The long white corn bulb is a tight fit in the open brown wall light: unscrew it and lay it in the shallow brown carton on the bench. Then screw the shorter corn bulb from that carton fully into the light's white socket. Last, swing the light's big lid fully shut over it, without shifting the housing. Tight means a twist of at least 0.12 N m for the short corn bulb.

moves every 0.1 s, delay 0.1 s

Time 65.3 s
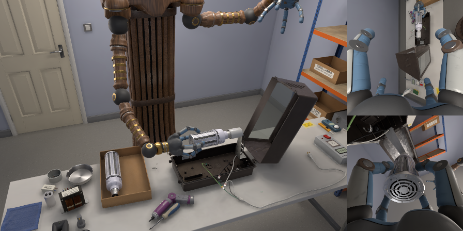C534 R537744547595500532495401516085t500446679i550501678m500550678r446501678e421712612 L650602637468569436418513555195t500610679i610500679m500390679r390500679e637624750

R499500502545499515500i487498496r517497495
R499500502545499516500e499495493
R499500503545500516500
R499500503545500515500
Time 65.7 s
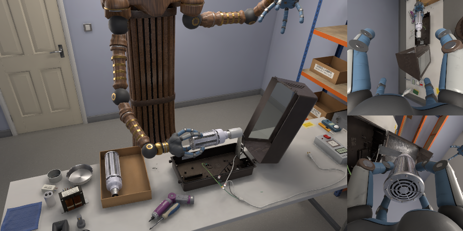C534 R537743546595500532517415449085t500446679i550501678m500551678r446501678e420711611 L650602637468569436418513555195t500610679i610500679m500390679r390500679e637624750

R499500504545499515500
R499500504545499516500e499495493
R498500504545499516500e497495493
R498500504545499515500t500509497m499484496r517495495e499495494
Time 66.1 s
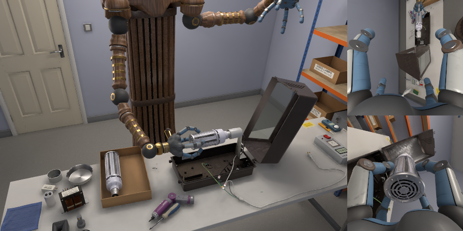C534 R537744546595500531530472409085t500447678i550501678m501551678r446502678e419710609 L650602636468569436418513555195t500610679i610500679m500390679r390500679e637624750

R498500504545499515500e501495495
R498499505545499515500e500495495
R498499505545499515500e499496495
R498499505545499515500e500496494
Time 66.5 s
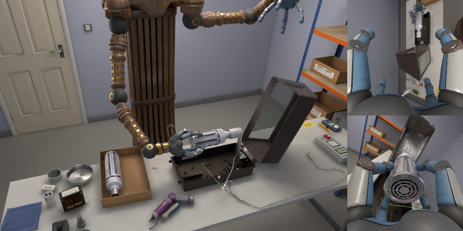C534 R537744546595499531528543414085t500447678i551501678m501552678r447501678e417710608 L650602637468569436418513555195t500610679i610500679m500390679r390500679e637624750

R498499505545499515500i485497495m497484495r516497496e500495494
R498499505545499515500e501494493
R498498505546499515500e501495493
R497498504546499515500i484498496m495484496r514498497e500495493
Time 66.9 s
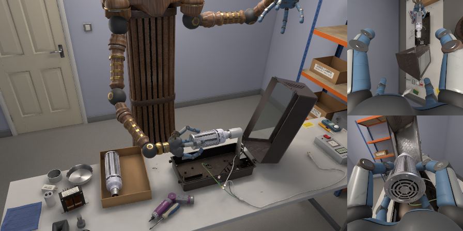C534 R538744546595500530512592463085t500447678i552500678m502551678r448500678e415708607 L650602636468569436418513555195t500610679i610500679m500390679r390500679e637624750

R497498504545499514500e500495493
R497498504545499514500e500495493
R498498504545499515500e500495493
R498497503545499515500e500494493
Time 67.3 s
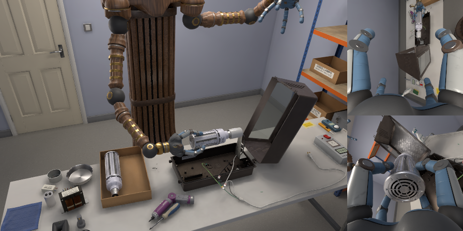C534 R538744547595500531490595531085t500446678i552499678m501550678r448500678e414707605 L650602637468569436418513555195t500610679i610500679m500390679r390500679e637624750

R498497503545500514500t500511497i484501495m497487496
R498497503546500515500e500493492
R497498502547500515500
R497498502547500515500
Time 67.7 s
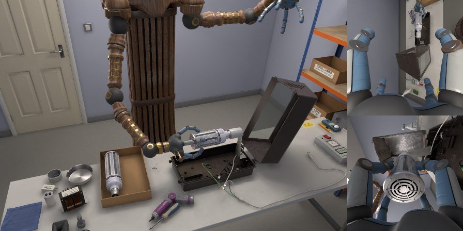C534 R538744547595501531473549583085t500445678i551499678m501549678r447499678e412705604 L650602637468569436418513555195t500610679i610500679m500390679r390500679e637624750

R498498502544500514500t500509498i488500497m498491498r511500497e500492490
R498498501529500510500t500503499i496500499m500497499r504500499
R498498501511500504500t500499500i501500500m501500500r500501500
R498498501t500499500i502500500m501501500r499500500
